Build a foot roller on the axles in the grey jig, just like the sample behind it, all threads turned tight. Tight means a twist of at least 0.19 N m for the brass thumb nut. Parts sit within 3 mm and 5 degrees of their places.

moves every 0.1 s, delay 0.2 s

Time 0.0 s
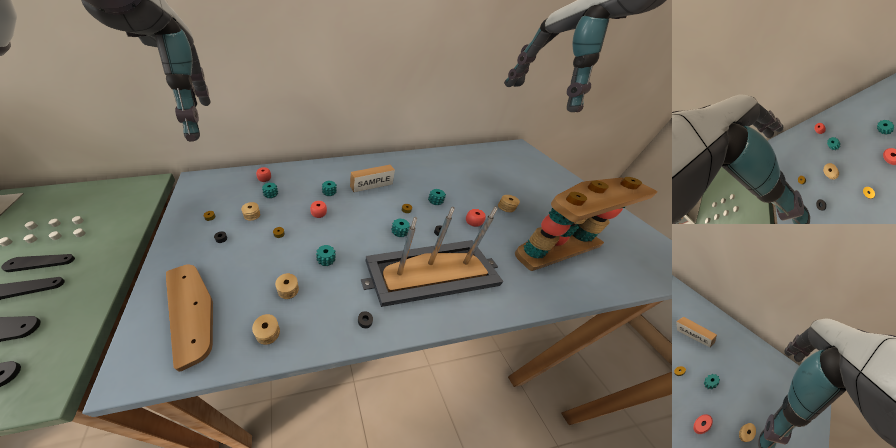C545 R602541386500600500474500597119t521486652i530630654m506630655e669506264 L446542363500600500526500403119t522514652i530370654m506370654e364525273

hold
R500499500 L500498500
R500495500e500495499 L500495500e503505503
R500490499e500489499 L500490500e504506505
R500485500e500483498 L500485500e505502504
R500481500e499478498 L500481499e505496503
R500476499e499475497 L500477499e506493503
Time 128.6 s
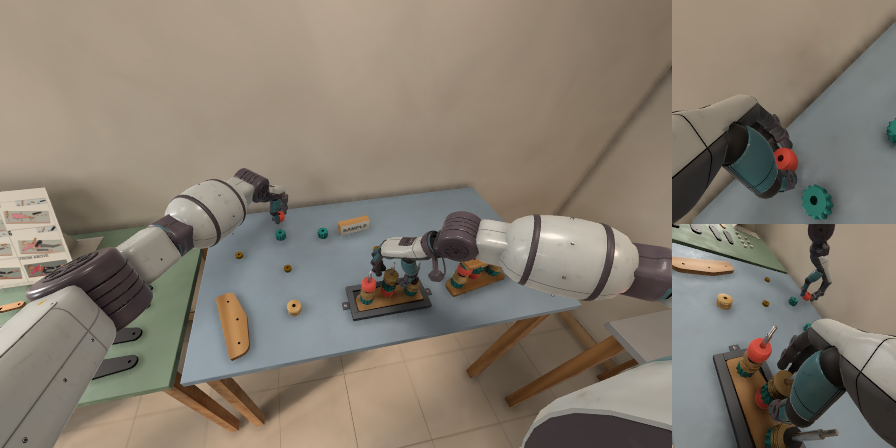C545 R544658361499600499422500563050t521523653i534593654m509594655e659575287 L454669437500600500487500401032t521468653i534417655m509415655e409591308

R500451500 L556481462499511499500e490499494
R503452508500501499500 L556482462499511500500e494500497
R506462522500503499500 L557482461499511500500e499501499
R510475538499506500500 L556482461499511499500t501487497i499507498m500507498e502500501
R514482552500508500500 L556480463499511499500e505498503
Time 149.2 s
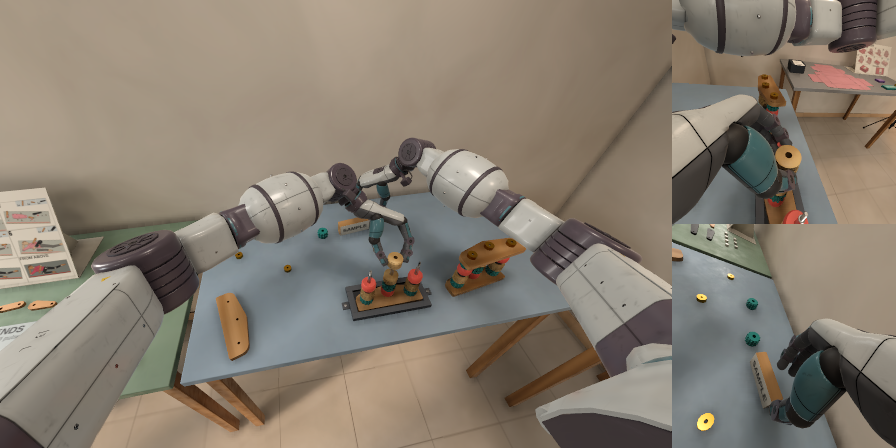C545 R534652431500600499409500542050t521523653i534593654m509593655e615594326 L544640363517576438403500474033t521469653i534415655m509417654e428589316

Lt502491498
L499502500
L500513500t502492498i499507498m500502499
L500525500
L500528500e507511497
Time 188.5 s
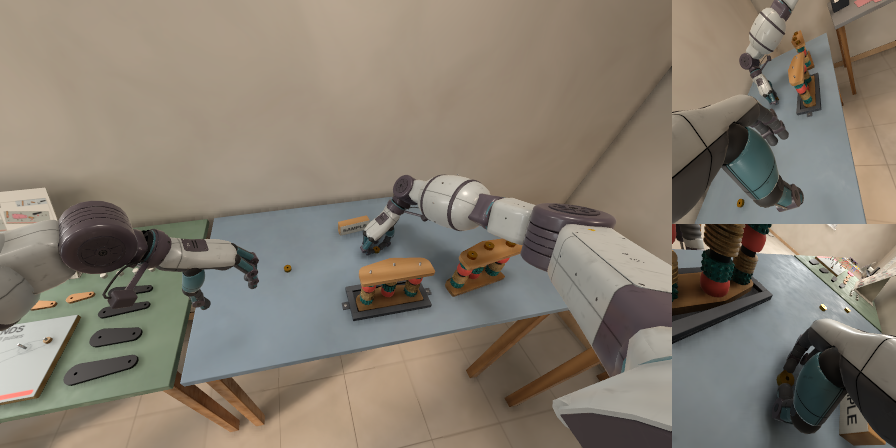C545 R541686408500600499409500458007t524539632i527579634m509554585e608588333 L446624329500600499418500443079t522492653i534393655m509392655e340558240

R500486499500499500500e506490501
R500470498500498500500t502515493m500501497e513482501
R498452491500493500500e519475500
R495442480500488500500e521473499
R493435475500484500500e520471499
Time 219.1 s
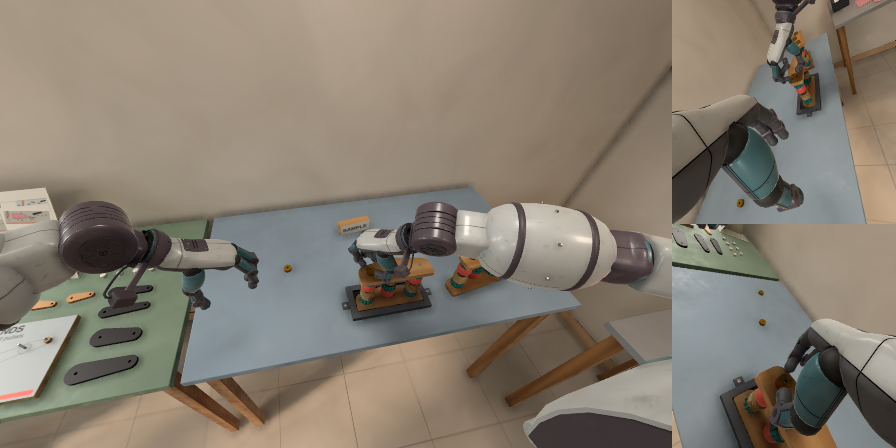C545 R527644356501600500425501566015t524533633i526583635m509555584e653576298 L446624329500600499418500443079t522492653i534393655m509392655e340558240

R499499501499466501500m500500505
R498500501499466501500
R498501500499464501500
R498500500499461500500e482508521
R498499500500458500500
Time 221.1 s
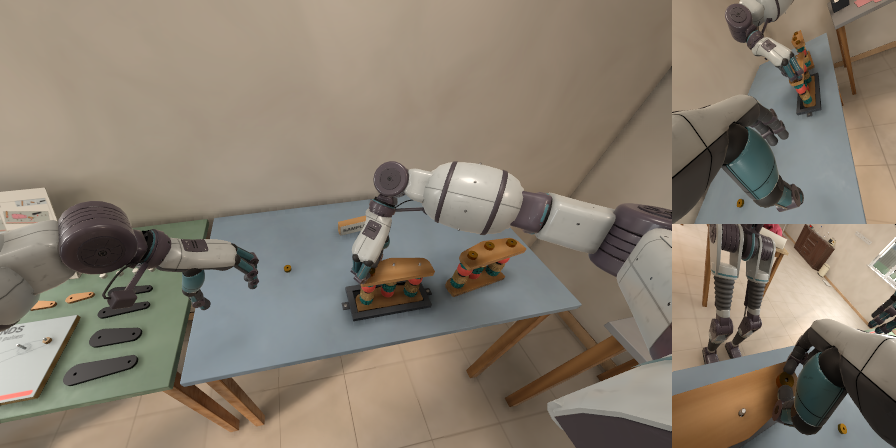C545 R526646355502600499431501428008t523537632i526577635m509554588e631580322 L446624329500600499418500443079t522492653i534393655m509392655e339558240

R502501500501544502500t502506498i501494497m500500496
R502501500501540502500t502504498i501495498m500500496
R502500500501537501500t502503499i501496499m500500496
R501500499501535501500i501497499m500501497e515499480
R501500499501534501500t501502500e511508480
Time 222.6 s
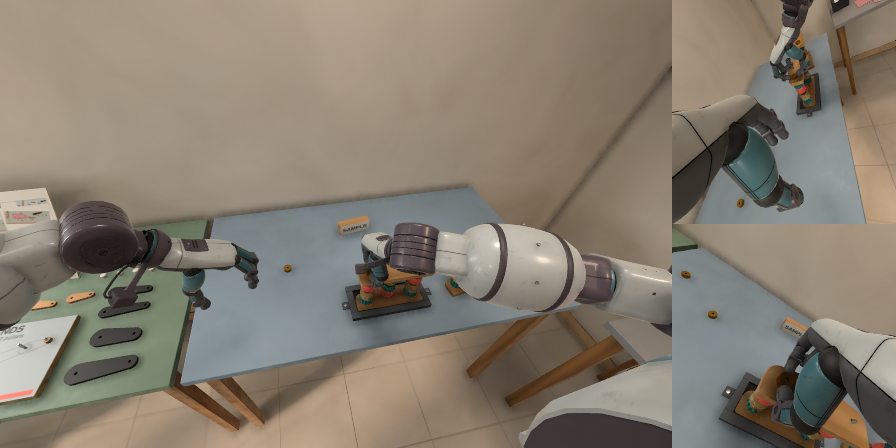C545 R528646355498600499492501600010t524537633i526578635m509555581e646590299 L446624329500600499418500443079t522492653i534393655m509392655e339558240

R500500499t501504499i501496499
Rm500501498
Rt501503500i500497499m500501500
Rt500501499i500498499m500500501
R500500500t500500499i500499500m500499501
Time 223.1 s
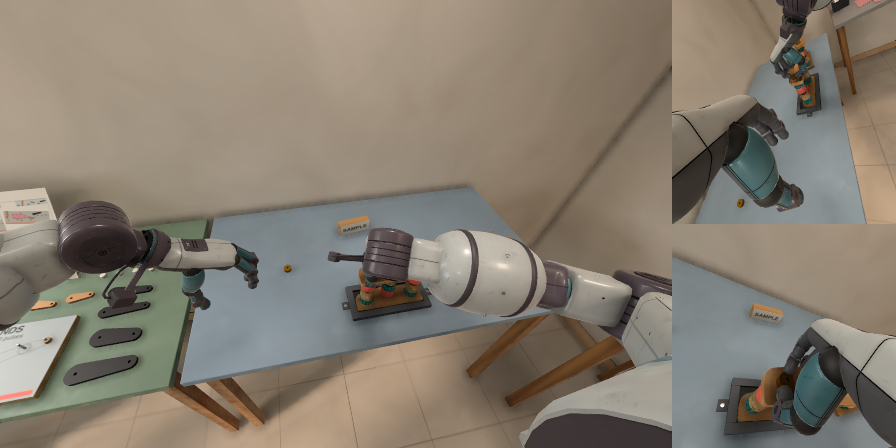C545 R528646355499600500524500597010t524537633i527578635m509556579e634601304 L446624329500600499418500443079t522492653i534393655m509392655e339558240

R500499500500492500500t500499500i500501500
R500497501500472500500t500499500
R500496501500455500500t500499500i500501499e541452486
R501496501500450501500t500499500i500501500
R500497501500451501500t500497500i500503500
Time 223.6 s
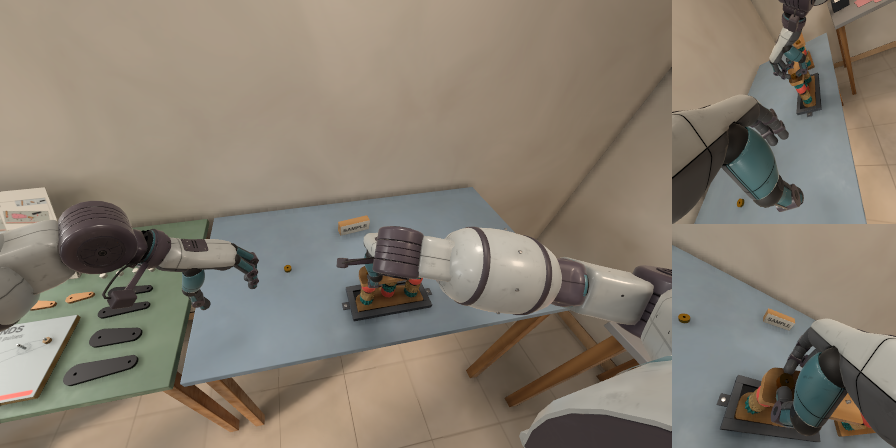C545 R528645355501600500498500600012t524535633i526579636m509555580e639597302 L446624329500600499418500443079t522492653i534393655m509392655e340558240

R499499501499456502500t500498500i500504500m500500503
R499498502499461502500t500499500m500499505
R499498502499464502500m500499506
R499499501500465502500m500500507
R499499501500466502500i499500500m500500506
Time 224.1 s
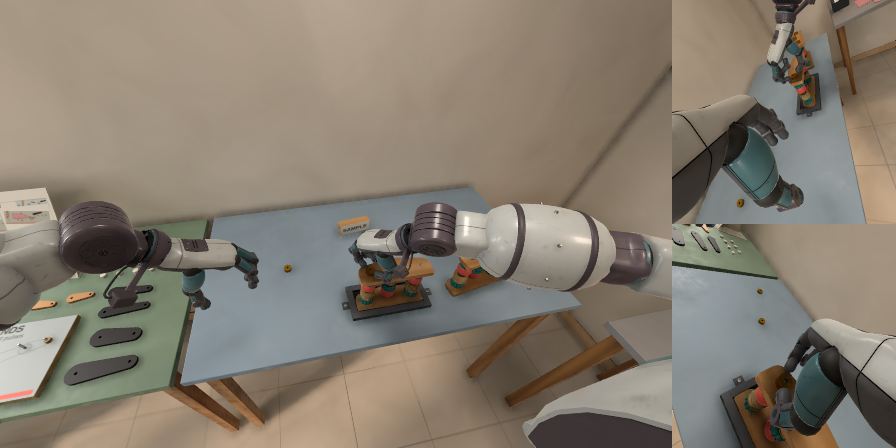C545 R527644356502600500426501567016t524533633i526583635m509554584e653577298 L446624329500600499418500443079t522492653i534393655m509392655e340558240

R499500501499467501500m500500505
R498499501499466501500m500500504
R498500501499464500500
R498500501499462500500
R498500500499459500500e476511525
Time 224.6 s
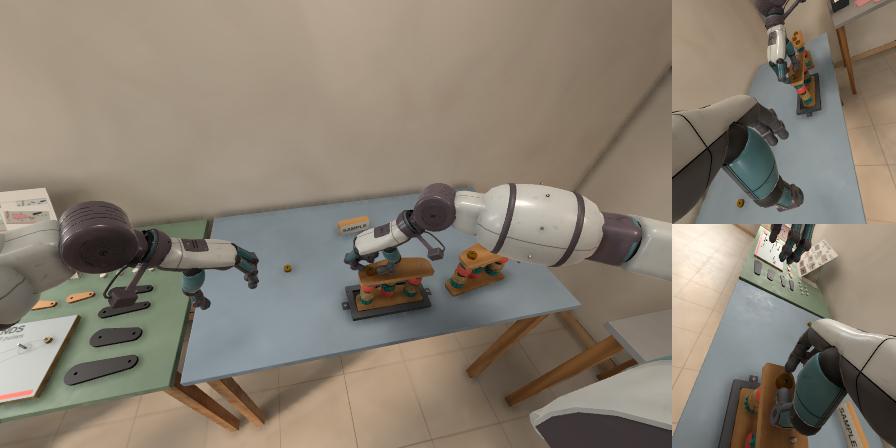C545 R527644356500600500401500510015t524533633i526583635m509554592e651573302 L446624329500600499418500443079t522492653i534393655m509392655e340558240

R498499499499453500500
R498499499499446499500
R497501499499442499500e453515540
R497501499499441499500t500501500i500499500
R498502499499440498500t500504500i501496500
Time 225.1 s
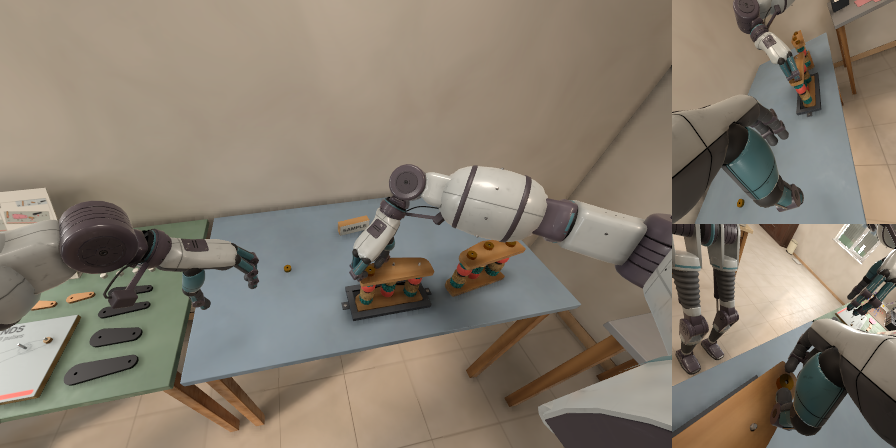C545 R526645355499600501427500431015t524533633i526583635m509554593e638580315 L446624329500600499418500443079t522492653i534393655m509392655e339558240

R499502498500442498500t500505500i501495500e454503532
R499502499500460498500
R499501499500485498500t500498500i500499500e486493511
R500502500500516498500t500504498i500495498m500500498
R501501501500542499500t501510496i502490495m500499496e528496483
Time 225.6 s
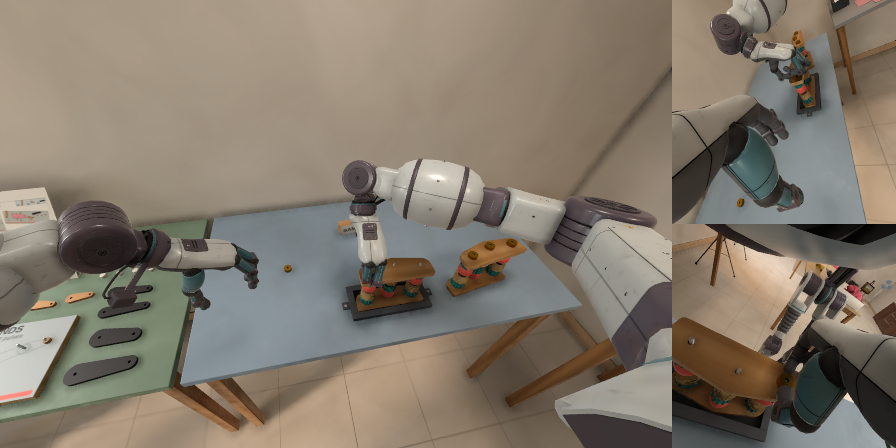C545 R526646355499600500508500400010t524536633i526579635m509554593e617583331 L446624329500600499418500443079t522492653i534393655m509392655e340558240

R502502501500555500500t501514494i502486493
R501500502500559501500t502511496i502490495m500500496
R502500501500560501500i502489496m500500496e548489462
R502500501500559502500t502510497i502490497m500500496
R502500501501553502500t502509497i501491497m500500496
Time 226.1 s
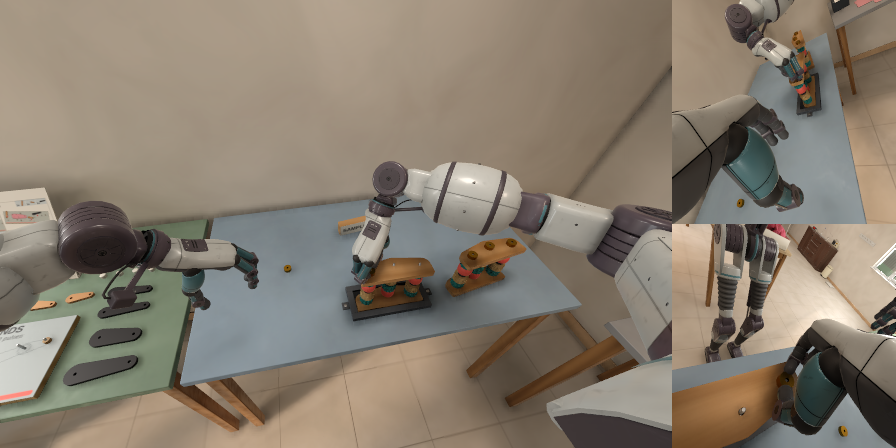C545 R526646355502600500432501426008t524537632i526577634m509554588e630581322 L446624329500600499418500443079t522492653i534393655m509392655e339558240

R502501500501545502500t502507498i501493497m500500496
R502501500500540502500t502505498i501494497m500500496
R502501500500538502500t502504499i501496498m500500496
R501501499501536501500t501503499m500501497e516497480
R501500499501534501500t501502500i500497499e511506481
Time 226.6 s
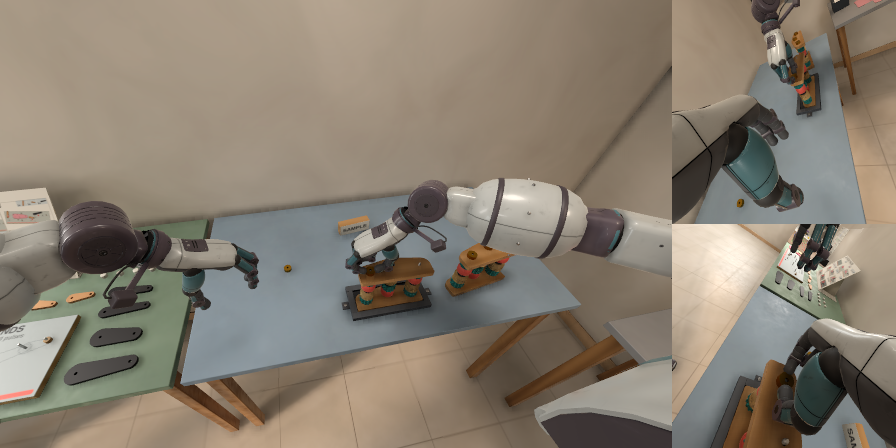C545 R527646356501600498400501505008t524537632i527578635m509554581e648574306 L446624329500600499418500443079t522492653i534393655m509392655e340559240

R501500499501534501500m500502499
R501500499501534500500
R501501499501534500500
R501501499501535500500
R501501499501540500500
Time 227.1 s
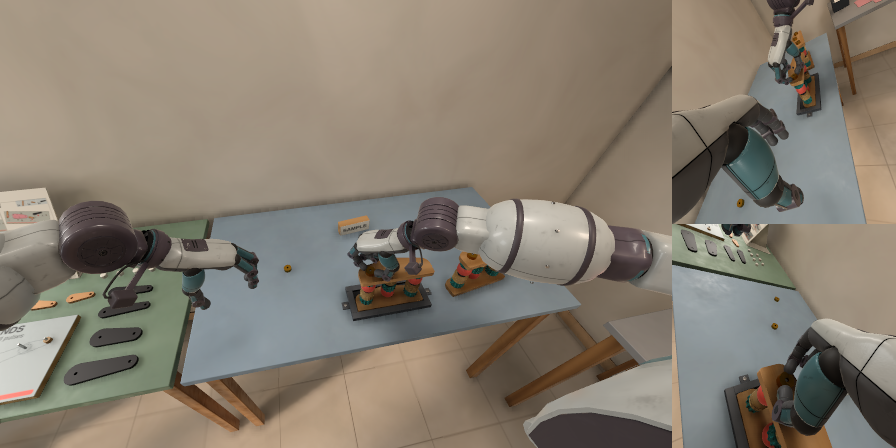C545 R527646356500600498422501563010t524537633i526578635m509556579e653576298 L446624329500600499418500443079t522492653i534393655m509392655e340558240

R501500499501545500500
R501500499501548499500
R500501498501551499500e460546519
R500500498501547498500
R499500499501528498500t501504499i500496499
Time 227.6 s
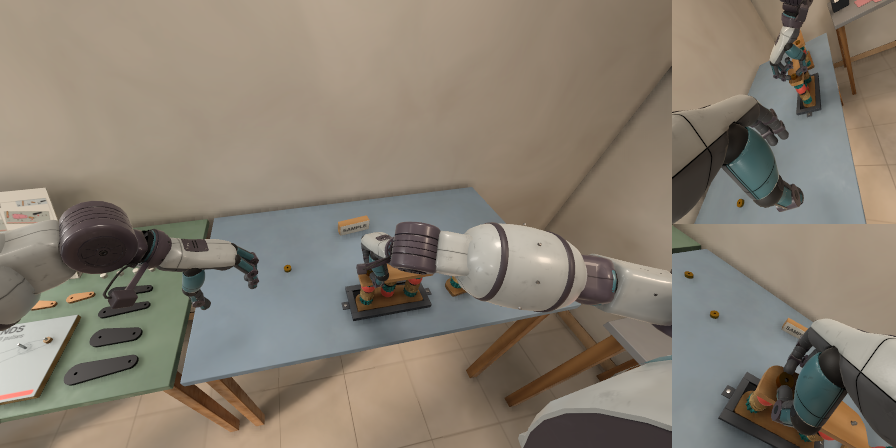C545 R528646355498600499489501599010t524537633i526578635m509556579e646591299 L446624329500600499418500443079t522492653i534393655m509392655e339558240

R499500500501510498500
hold
hold
R500500500t501502499i500498499
R500499501500497500500t500501500i500499500
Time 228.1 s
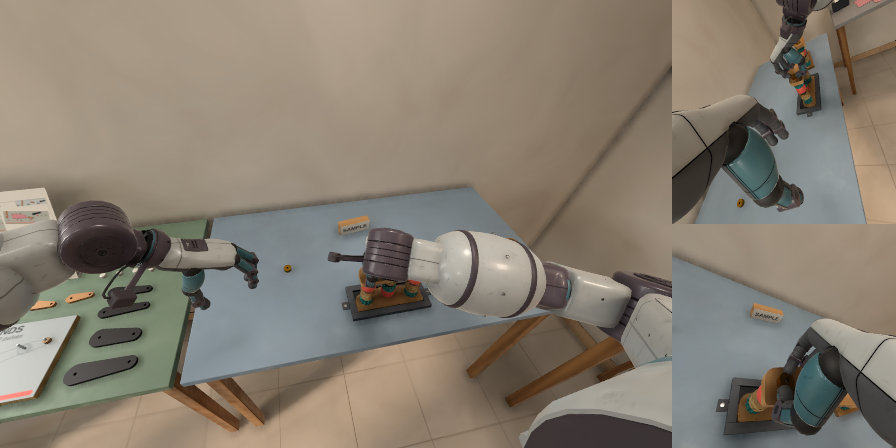C545 R528646355499600500524500597010t524537633i526578635m509556579e634602304 L446623329500600499418500443079t522492653i534393655m509392655e339558240

R500498501500480500500t500499500i500501500
R500496501500462500500e537458489
R500496501500453500500t500499500i500501500e541449486
R501497501500451501500t500499500i500501500
R500498501499454502500t500497500i500503500
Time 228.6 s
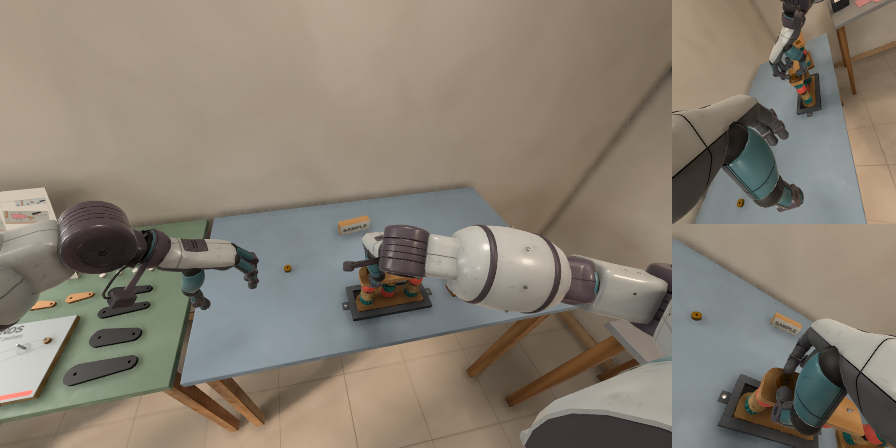C545 R528645355501600500487500599012t524536633i526579635m509556579e642594302 L446624329500600499418500443079t522492653i534393655m509392655e340558240

R499499501499458502500t500498500i499504500m500499505
R499499502499462502500m500500507
R499500502499464502500m500500507
R499501501499465502500i500499500m499499510
R499501501500466501500t500504500i500495500
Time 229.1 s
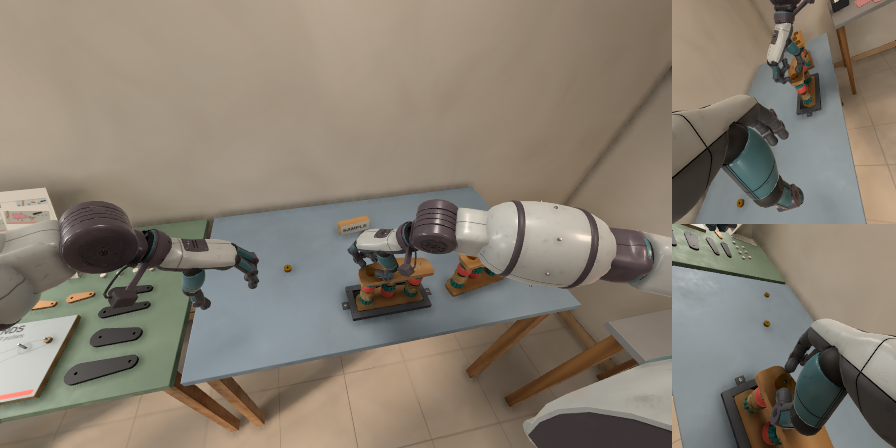C545 R527645356501600500421501561016t524533633i525583636m509555584e653576298 L446624329500600499418500443079t522492653i534393655m509392655e340559240

R499502500500466501500t500505500
R498503500499466501500i501495500m500500502
R498503500499476500500i500499499
R499502500499489500500t501500499i501495498m500500499
R500502500t501507496i502490495m500500497
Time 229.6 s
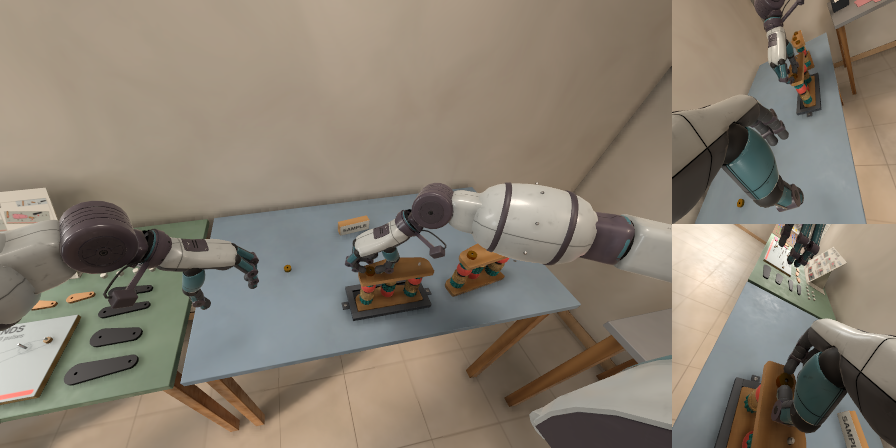C545 R527646356500600500400500504009t524537633i526579636m508554593e650574303 L446624329500600499418500443079t522492653i534393655m509392655e340558240

Rt501514493i503484492m500499496
Rt501515494i503484492m501500496
Rt501516494i503484493m501500496
Rm500500496
R500502500500501500500m500500496
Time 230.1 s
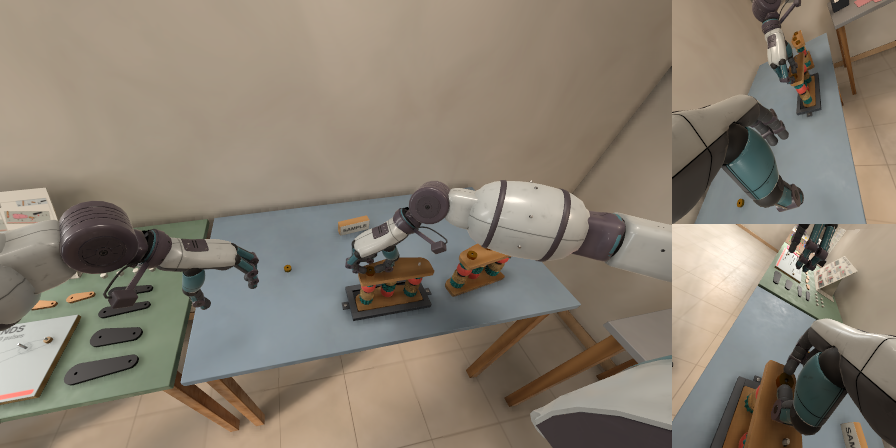C545 R527646356500600500400500499008t525537632i526577635m509554588e649576304 L446624329500600499418500443079t522492653i534393655m509392655e340558240

R501502499500511500500m500500496
R501502499500525500500e510503485
R502502499500533500500i502484492m500500496e510514478
R502503499500536500500e508521477
R502503499500537500500
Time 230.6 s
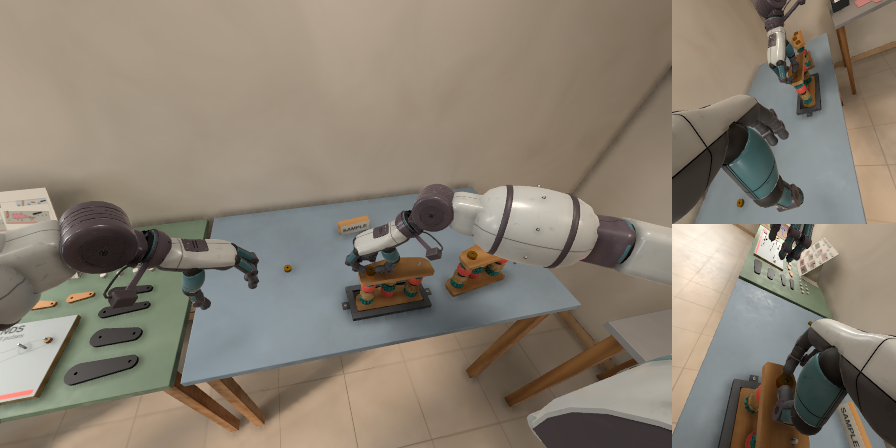C545 R527646356501600499403501523008t523537633i527577635m509554583e651575302 L446624329500600499418500443079t522492653i534393655m509392655e340558240

R502503500501538500500t503517493m500501498
R502502500501539500500
R502502500501536501500
R502502500501523500500
hold
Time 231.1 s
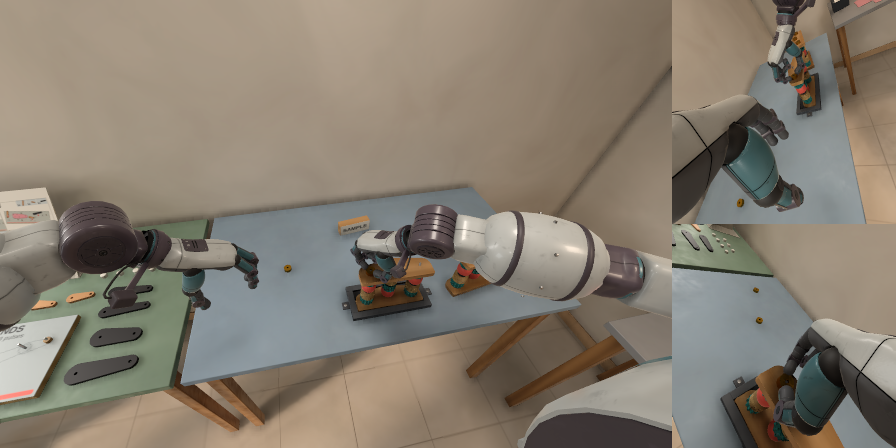C545 R527646356500600499439501579008t521538633i526577635m509555579e652585294 L446624329501600499418500443079t522492653i534393655m509392655e340558240

hold
R501502501501503500500
R501502500500512500500
R501502499500521500500t507516493m500501500
R501502500500517500500
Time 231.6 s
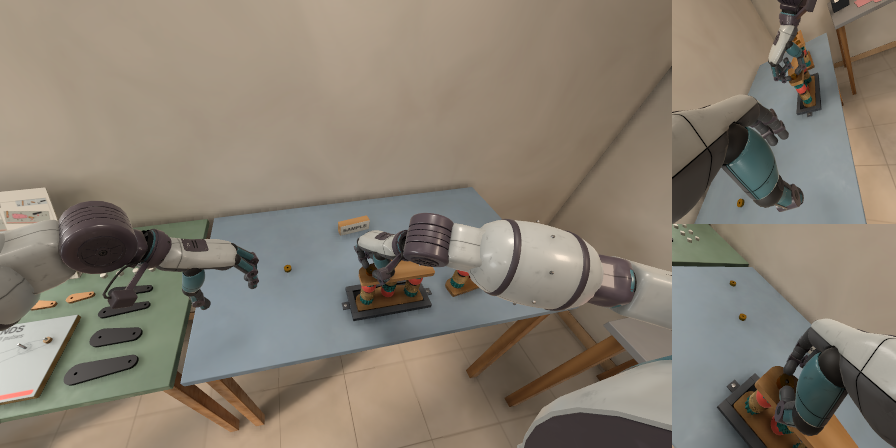C545 R527646356499600500452500588008t521538633i526577635m509555579e650589294 L446624329500600499418500443079t522492653i534393655m509392655e340558240

hold
hold
R501502499500513499500
R501502499500522499500
R500502499500517500500
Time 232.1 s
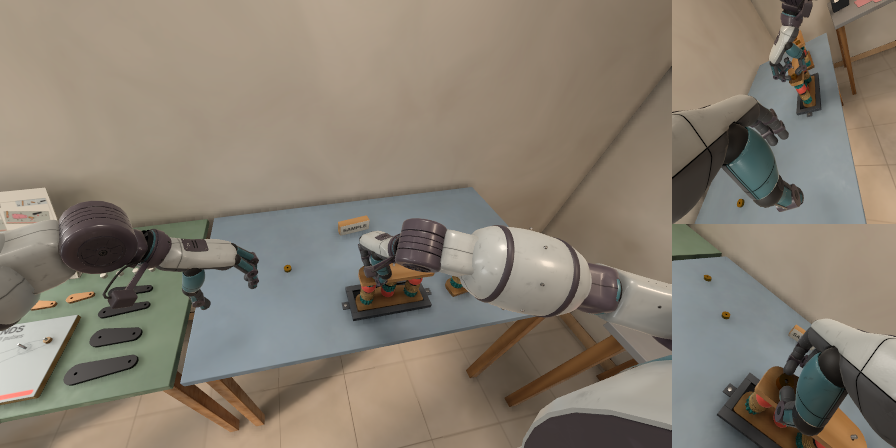C545 R528646356499600500470500595008t521538633i526577635m509556579e647595294 L446624329500600499418500443079t522492653i534393655m509392655e340558240

hold
hold
Rt506513495i502489495
Rt502504498i501496498
Rt500499500i500501500
hold
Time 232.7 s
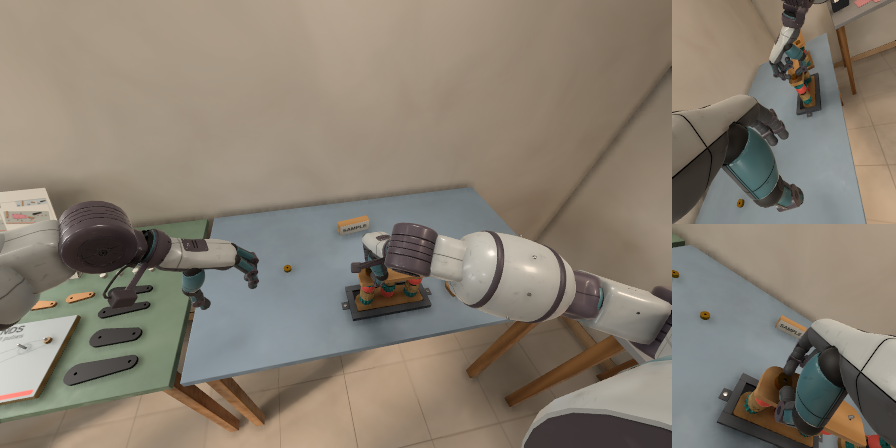C545 R528645356499600500488500599008t520538633i526576635m509556579e642601295 L446624329500600499418500443079t522492653i534393655m509392655e339558240

Rt501499500
R499501499t501498500i500501500
Rt501496501i500503500
Rt500494501i499504500
Rt500496500i499504500
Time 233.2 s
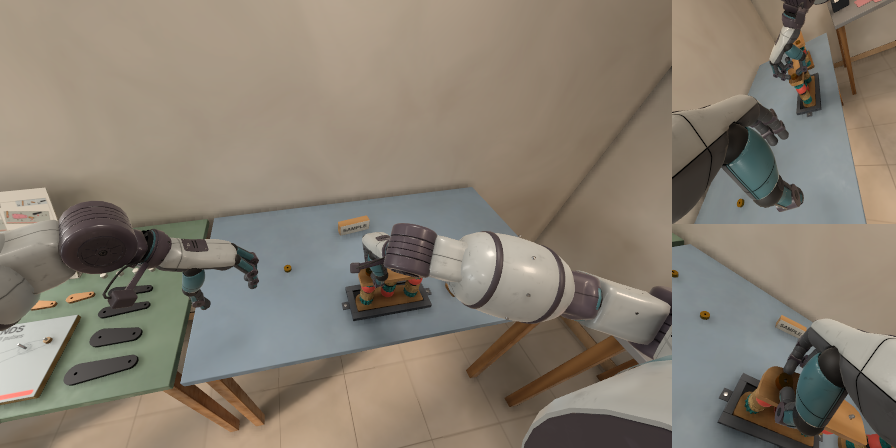C545 R528646356499600500489500599010t520536632i526578635m509556579e642601295 L446624329500600499418500443079t522492653i534393655m509392655e340558240

Rt500500499i499502500
Rt502502500i500501500m500499505
Rt503502500m500498509
R500499500500497500500m500498509
R500498500500478500500m500500508
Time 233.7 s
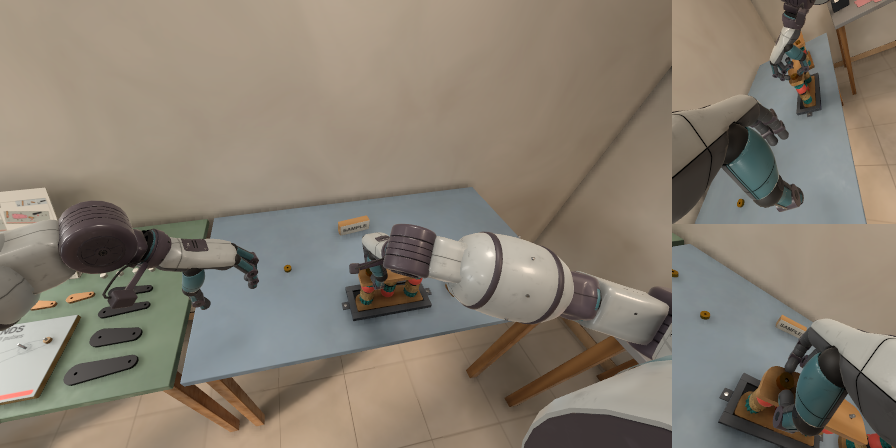C545 R528646355499600500489500599016t521532632i526583635m509555580e642601295 L446624329500600499418500443079t522492653i534393655m509392655e340558240

R500497501500459500500t501500500m500501505
R500497501500454500500m500501504
R500498501500458501500
R500500501499461501500t501502500i500498500
R499501502499463502500t500504500i500496500
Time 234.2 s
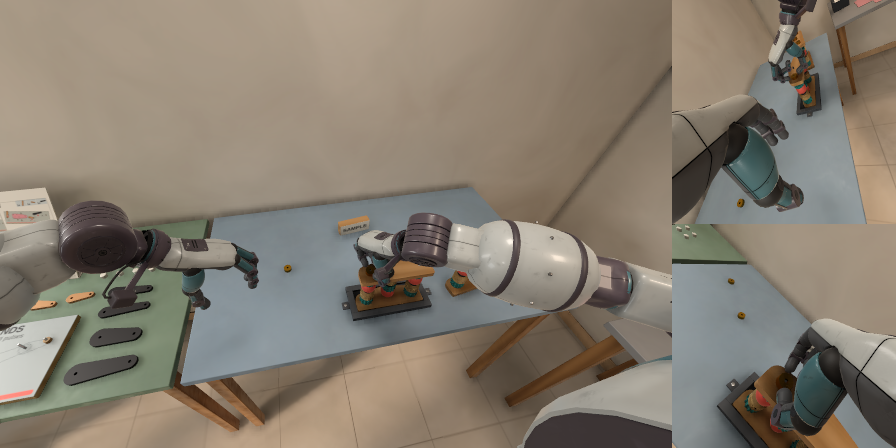C545 R527645356501600500445501583015t523533633i526583635m509554592e650589294 L446624329500600499418500443079t522492653i534393655m509392655e339558240

R498502502499464502500i500496500
R499502501499468501500t500504500i500496500
R500501501499480501500i500500501
R500502500t501501499i501497499m500500499
R500502500t501508496i502490495m500500496
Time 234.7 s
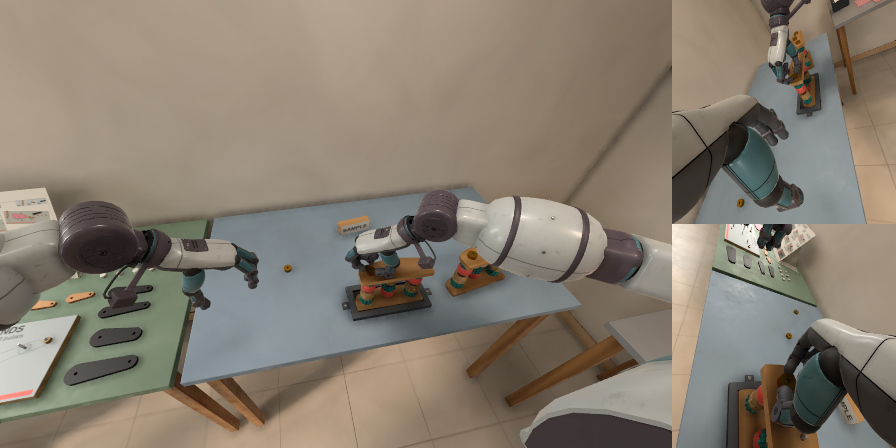C545 R527646356501600500405501531010t524536633i526579635m509555593e652581297 L446624329500600499418500443079t522492653i534393655m509392655e340558240

Rt501514494i503484492
Rt501514494i503485492m500500496
Rt501516494i503483492m500500496
Rm500500496
R500501500500503500500m500500496
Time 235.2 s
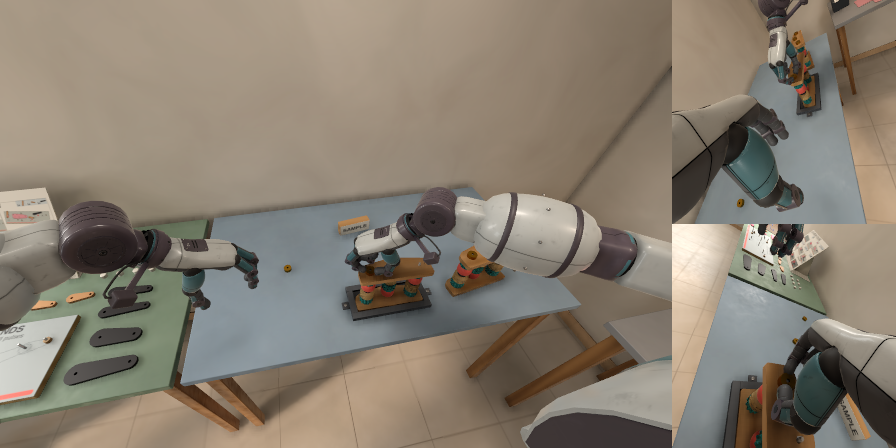C545 R527646356500600499403500525008t525538632i527578635m509555589e651581298 L446624329500600499418500443079t522492653i534393655m509392655e340558240

R501501500500516500500m500500496
R502501500500529500500
R502502499501535500500t503516493m500500496
R502502499501537500500
R502501499501538500500
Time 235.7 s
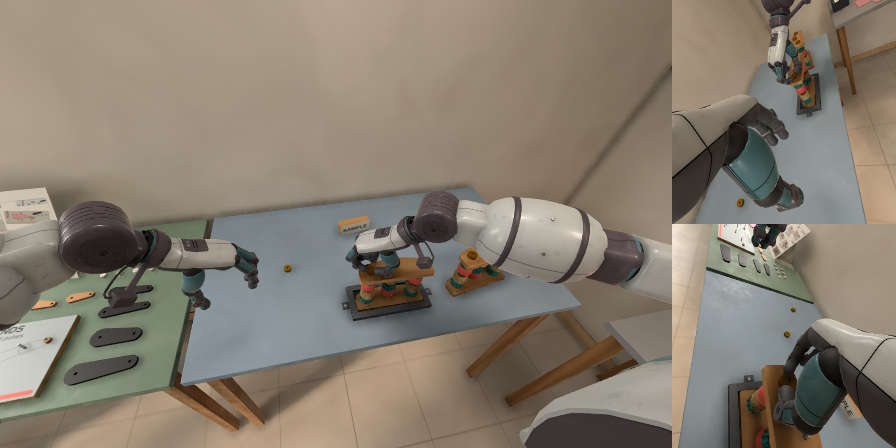C545 R527646356500600499411501546008t521538633i527578635m509555582e652581296 L446624329500600499418500443079t522492653i534393655m509392655e340558240

R503501500501533500500t507515493m500501498
R503501501501519500500
hold
hold
Rt508513495i502485492
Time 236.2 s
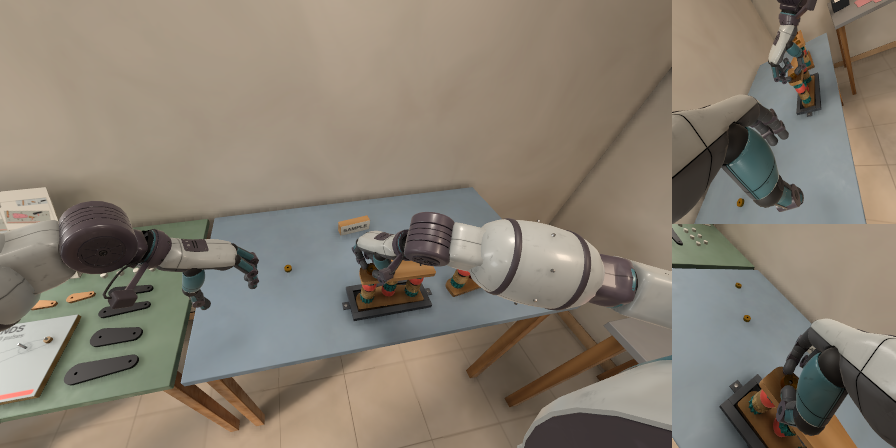C545 R527645356499600500448500585008t519539632i527578636m509556579e651589293 L446624329501600499418500443079t522492653i534393655m509392655e340558240

Rt503505498i500493497
Rt500499500i499500500
Ri499501500
Rt499499500i500501500
Rt499498500i500501500
